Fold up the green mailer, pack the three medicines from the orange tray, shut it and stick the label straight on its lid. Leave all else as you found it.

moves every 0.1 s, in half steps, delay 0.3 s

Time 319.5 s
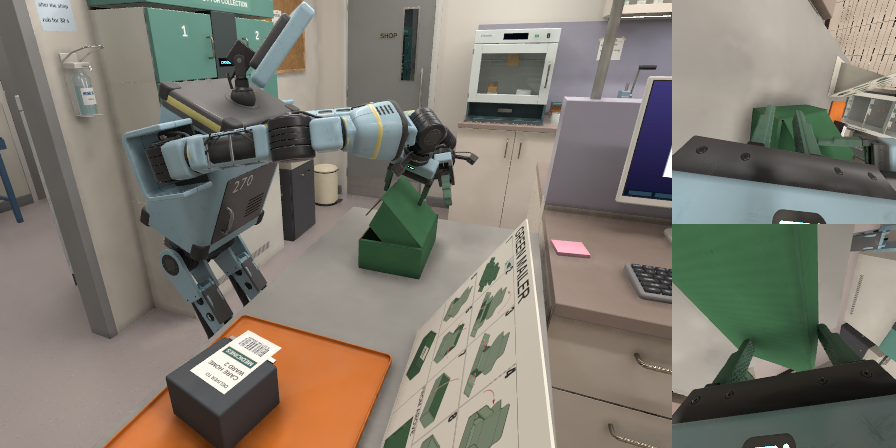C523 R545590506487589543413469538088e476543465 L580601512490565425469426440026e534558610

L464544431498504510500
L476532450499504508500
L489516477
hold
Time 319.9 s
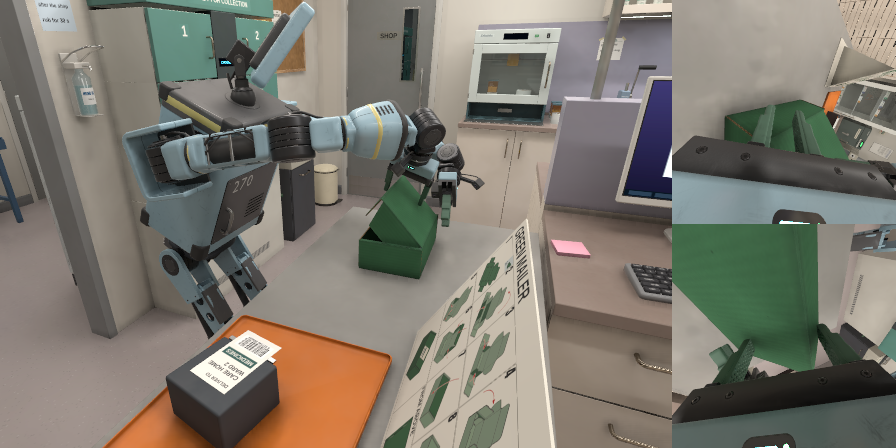C523 R545590506487589543413469538088e476543465 L574609498479562424474422443026e534565597

hold
L491502501501502503500
L483504500504506508500
L480504503504508508500
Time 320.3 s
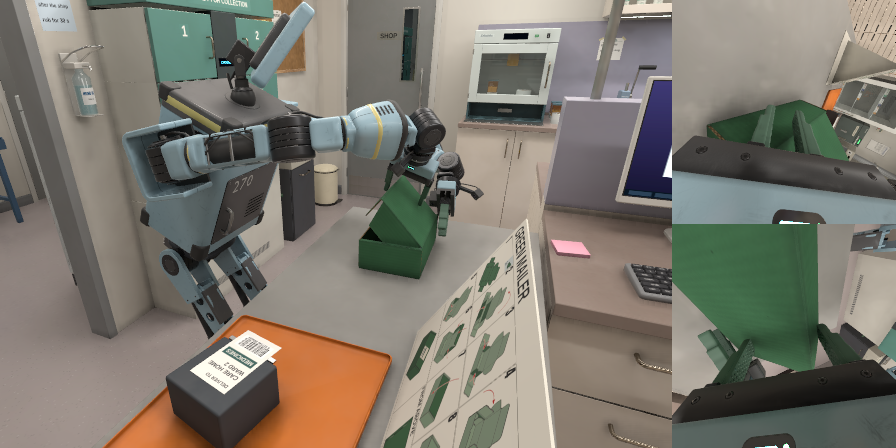C523 R545590506487589543413469538088e476543465 L571612493476561425475421444026e532568591

L483502504502506505500
R504510501498498499500
R507514505497496497500 L496502500
R509518503498498493500
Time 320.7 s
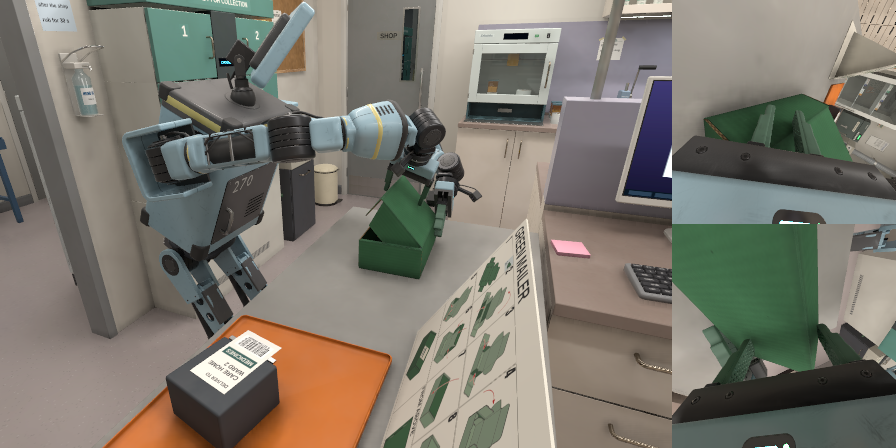C523 R545590506487589543413469538088e476543465 L568613494471562427476421443026e532569590

R508522501497500490500
R507524498495500490500
R504524500494500487500e491488479 L498502499
R502526501492500482500
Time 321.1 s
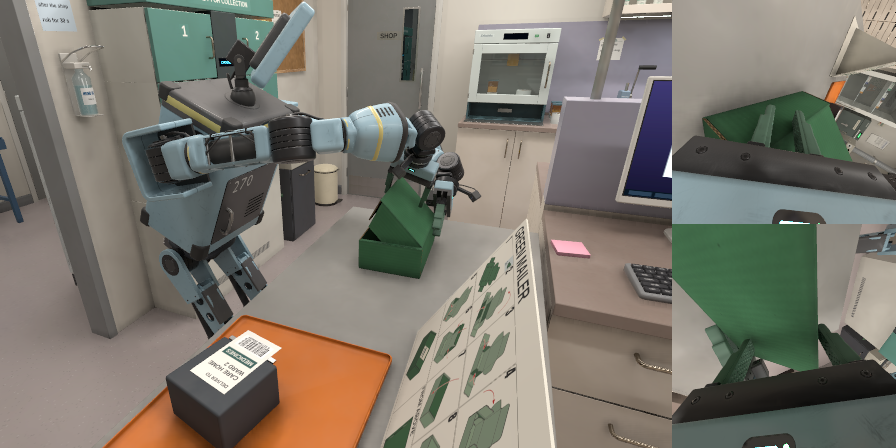C523 R546592506489590542411472537088e477544465 L568612494470562427476421443026e532569590

R500526500491500479500
R497526501491500479500
R497526501491500478500
R497526501491500478500
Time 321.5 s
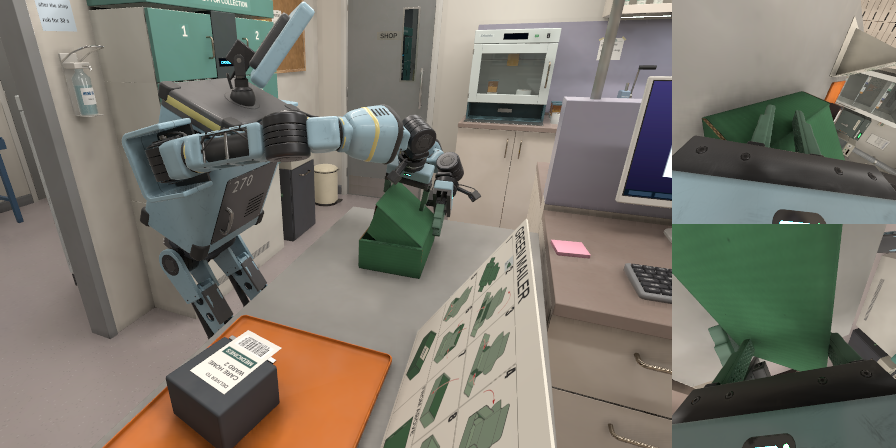C523 R545596507499593537409484537089e474541460 L568612494470562427476421443026e532568591

R496524500491500478500
R496522500491500479500
R496520500490500481500
R496512500493500489500
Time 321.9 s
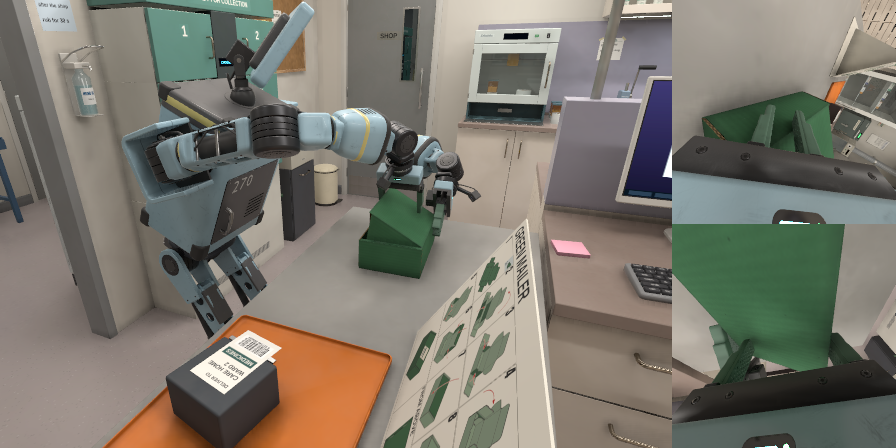C523 R544600507515594531408502538089e470537453 L568612494470562427476421443026e532569591

hold
hold
hold
R490500503506500513521
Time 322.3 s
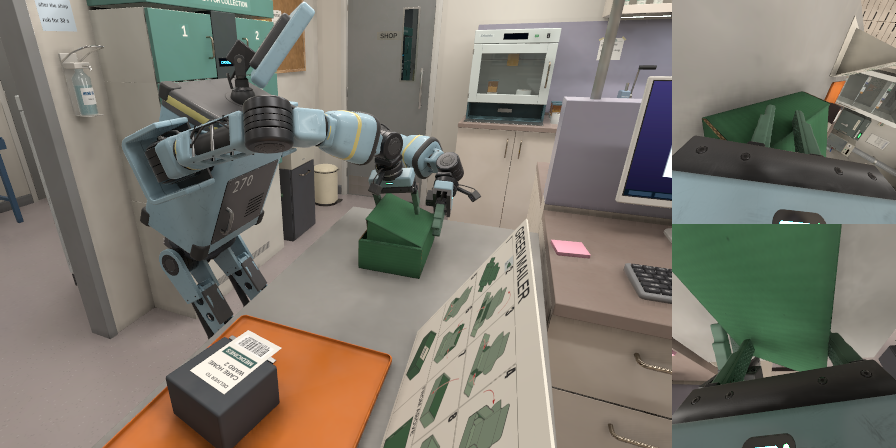C523 R543603508526593526409515538088e467533451 L567613494470562427476421443026e532568591

R483496506510500525500
R485498507511500528500
R494502504511500523500
R494510504508500520500
R494516504507500515500
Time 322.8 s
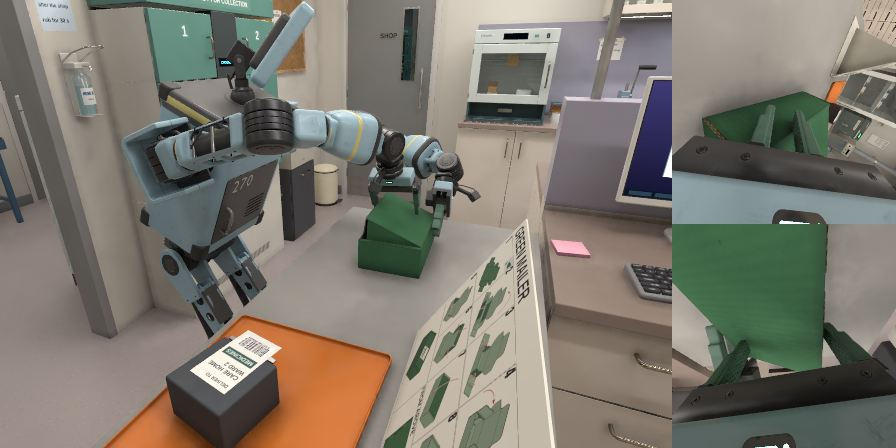C523 R541602508518594529408506538108e467535451 L567613494470562427476421443026e532569591

R497520503505500510500
R497526501
R499526502
R499522502
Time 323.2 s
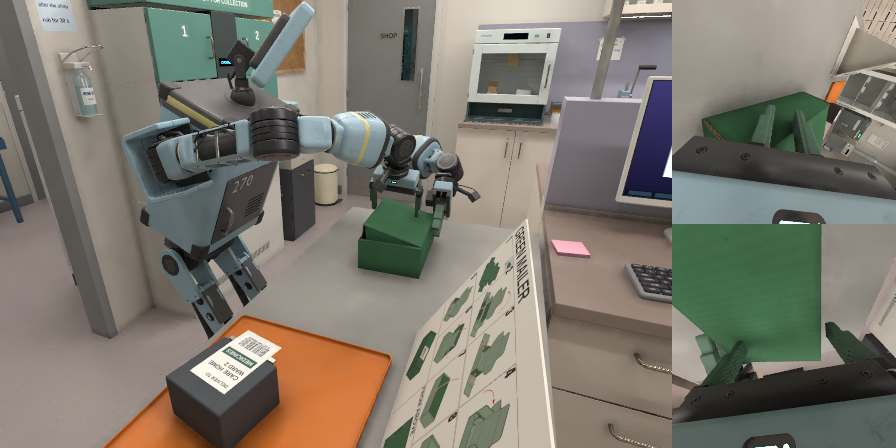C523 R540602509507594535408492538109e470539452 L567613494470562427477421443026e532569591

R499518502
hold
hold
R499478502502498507460e501488509 L522488504498490495508
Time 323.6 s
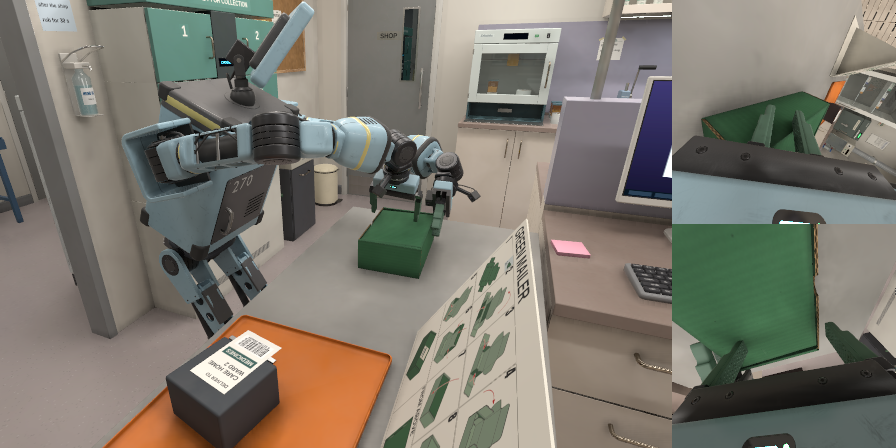C523 R540605509506593535408491539109e470540452 L567612494470562427476421443026e532568591

R498438499502498507460e497468509 L540468508495480490500
R498406495501502503460 L539436527495484490500
R487406484500504500460 L524412539497492490500
R470426455501506498460 L509412533496502482500
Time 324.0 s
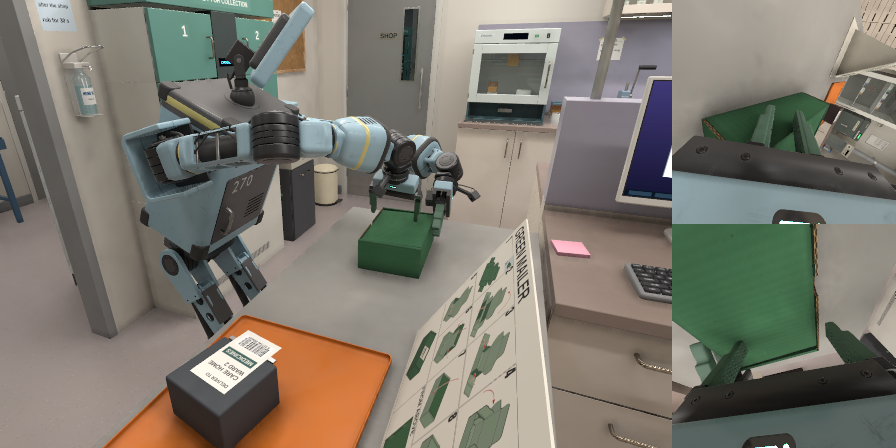C523 R540604509505594535408491538109e470539453 L569612494473562426477421443033e533568592

R457440426499510497460 L494418515491510467500
R448452406499514497461 L474450488489518449500
R443458402500516496500e417470426 L458476465485524437500
R442462399500516496500e412474433 L450492451485528432500
